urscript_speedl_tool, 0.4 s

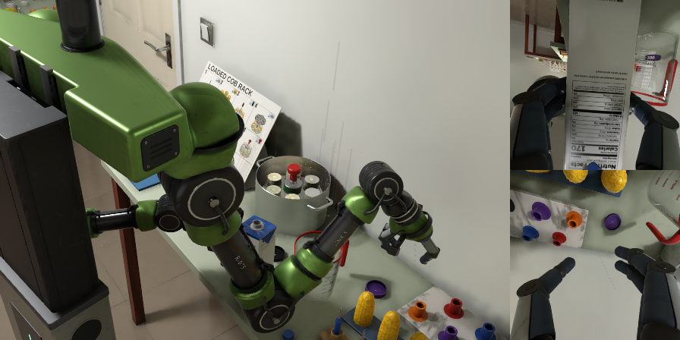R 375 836 891, 19 94 29, -83 0 55, 58, tips 0 -38 146, 12 36 147, -12 37 146. L 27 915 934, 72 31 -62, 63 5 77, 65, tips 0 44 145, 12 -38 147, -12 -37 147. Base. Camera 1902, 2 57 82, 100 -3 0

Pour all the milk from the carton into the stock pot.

speedl(in_tool([0.000, 0.000, 0.000, 0.00, 0.00, 0.00]), a=5) # right
rq_move(137) # right
set_thumb([0.000, 0.000, 0.000]) # right
set_index([0.000, 0.000, 0.000]) # right
set_middle([0.000, 0.000, 0.000]) # right
speedl(in_tool([0.000, 0.000, 0.000, 0.00, 0.00, 0.00]), a=5) # left
rq_move(73) # left
set_thumb([0.000, 0.028, 0.000]) # left
set_index([0.000, -0.035, 0.000]) # left
set_middle([0.000, -0.036, 0.000]) # left
set_base([0.000, 0.000, 0.000])
